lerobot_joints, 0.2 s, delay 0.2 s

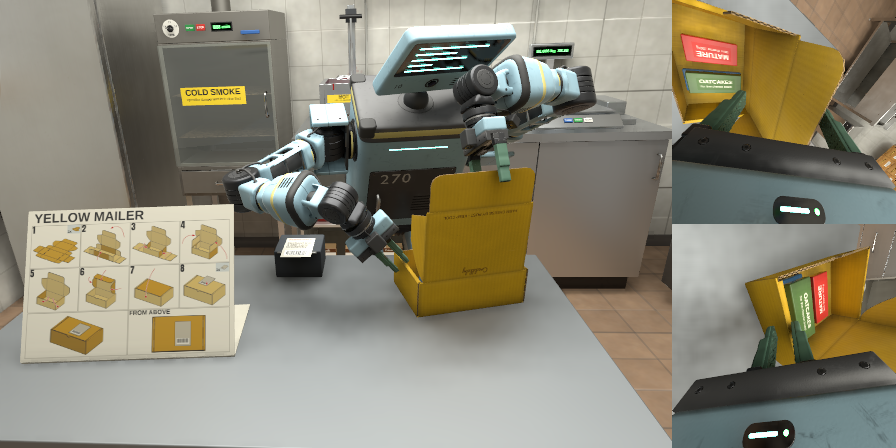R joints 104 49 -74 101 -70 67 40, 515 -132 87, -5 65 -76, -7 75 65, 21. L joints 149 17 -94 90 -93 87 -12, 581 43 287, 50 4 -87, 86 8 50, 100. Torso joints 350. Base. Camera 1484 -357 583, -92 8 -37, 10 99 -4
{"right_j1.pos": 104.4, "right_j2.pos": 48.9, "right_j3.pos": -73.8, "right_j4.pos": 101.0, "right_j5.pos": -70.2, "right_j6.pos": 66.9, "right_j7.pos": 40.2, "right_grip.pos": 19, "left_j1.pos": 148.8, "left_j2.pos": 16.9, "left_j3.pos": -94.1, "left_j4.pos": 90.2, "left_j5.pos": -92.7, "left_j6.pos": 87.5, "left_j7.pos": -12.1, "left_grip.pos": 91, "t1.pos": 350.1, "forward.pos": 0.0, "left.pos": 0.0, "turn_left.pos": 0.0}

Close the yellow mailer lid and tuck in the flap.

{"right_j1.pos": 104.3, "right_j2.pos": 48.6, "right_j3.pos": -74.3, "right_j4.pos": 100.8, "right_j5.pos": -70.8, "right_j6.pos": 67.0, "right_j7.pos": 40.5, "right_grip.pos": 19, "left_j1.pos": 148.8, "left_j2.pos": 16.7, "left_j3.pos": -94.1, "left_j4.pos": 90.0, "left_j5.pos": -92.7, "left_j6.pos": 87.5, "left_j7.pos": -12.2, "left_grip.pos": 82, "t1.pos": 349.9, "forward.pos": 0.0, "left.pos": -0.1, "turn_left.pos": 0.0}
